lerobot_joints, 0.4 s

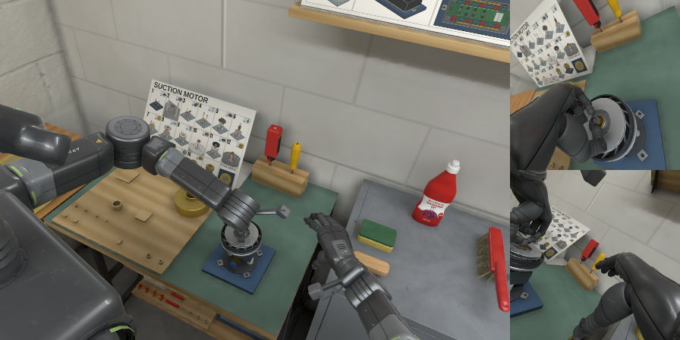R joints 94 55 -125 88 -137 -29 -134, 554 -190 152, 34 55 -76, 50 58 64, 96, tips 15 -12 123, 21 106 124, 4 106 125, -13 107 122, -28 104 102. L joints 87 4 -99 89 56 -104 127, 475 -17 130, 1 0 -100, -75 -67 0, 10, tips 18 -29 106, 17 -65 108, 7 -43 74, -10 -40 66, -21 -40 60. Torso joints 320. Base. Camera -24 -387 868, 63 43 -64, 61 -79 7
{"right_j1.pos": 94.0, "right_j2.pos": 54.9, "right_j3.pos": -125.3, "right_j4.pos": 88.2, "right_j5.pos": -136.9, "right_j6.pos": -28.5, "right_j7.pos": -134.5, "right_grip.pos": 100, "right_thumb_x.pos": 14.9, "right_thumb_y.pos": -12.1, "right_thumb_z.pos": 123.1, "right_index_x.pos": 21.1, "right_index_y.pos": 105.7, "right_index_z.pos": 124.2, "right_middle_x.pos": 4.0, "right_middle_y.pos": 106.3, "right_middle_z.pos": 125.3, "right_ring_x.pos": -12.5, "right_ring_y.pos": 106.7, "right_ring_z.pos": 121.6, "right_little_x.pos": -28.1, "right_little_y.pos": 104.4, "right_little_z.pos": 102.2, "left_j1.pos": 87.3, "left_j2.pos": 3.6, "left_j3.pos": -98.6, "left_j4.pos": 89.1, "left_j5.pos": 56.4, "left_j6.pos": -103.7, "left_j7.pos": 126.7, "left_grip.pos": 11, "left_thumb_x.pos": 17.6, "left_thumb_y.pos": -28.9, "left_thumb_z.pos": 106.2, "left_index_x.pos": 17.4, "left_index_y.pos": -65.0, "left_index_z.pos": 108.0, "left_middle_x.pos": 6.7, "left_middle_y.pos": -43.5, "left_middle_z.pos": 74.1, "left_ring_x.pos": -9.7, "left_ring_y.pos": -40.4, "left_ring_z.pos": 66.1, "left_little_x.pos": -21.1, "left_little_y.pos": -39.5, "left_little_z.pos": 59.6, "t1.pos": 319.9, "forward.pos": 0.0, "left.pos": 0.0, "turn_left.pos": 0.0}

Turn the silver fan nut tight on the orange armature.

{"right_j1.pos": 94.0, "right_j2.pos": 54.9, "right_j3.pos": -125.3, "right_j4.pos": 88.2, "right_j5.pos": -136.9, "right_j6.pos": -28.5, "right_j7.pos": -134.5, "right_grip.pos": 100, "right_thumb_x.pos": 14.9, "right_thumb_y.pos": -12.0, "right_thumb_z.pos": 123.1, "right_index_x.pos": 21.1, "right_index_y.pos": 105.6, "right_index_z.pos": 124.3, "right_middle_x.pos": 3.9, "right_middle_y.pos": 106.3, "right_middle_z.pos": 125.3, "right_ring_x.pos": -12.6, "right_ring_y.pos": 106.7, "right_ring_z.pos": 121.6, "right_little_x.pos": -28.2, "right_little_y.pos": 104.3, "right_little_z.pos": 102.2, "left_j1.pos": 87.6, "left_j2.pos": 4.2, "left_j3.pos": -99.0, "left_j4.pos": 90.2, "left_j5.pos": 56.0, "left_j6.pos": -102.4, "left_j7.pos": 125.0, "left_grip.pos": 3, "left_thumb_x.pos": 17.6, "left_thumb_y.pos": -33.9, "left_thumb_z.pos": 106.2, "left_index_x.pos": 18.4, "left_index_y.pos": -60.0, "left_index_z.pos": 108.0, "left_middle_x.pos": 6.6, "left_middle_y.pos": -43.4, "left_middle_z.pos": 73.7, "left_ring_x.pos": -9.8, "left_ring_y.pos": -40.3, "left_ring_z.pos": 65.4, "left_little_x.pos": -21.8, "left_little_y.pos": -39.5, "left_little_z.pos": 59.1, "t1.pos": 319.9, "forward.pos": 0.0, "left.pos": -0.1, "turn_left.pos": 0.0}
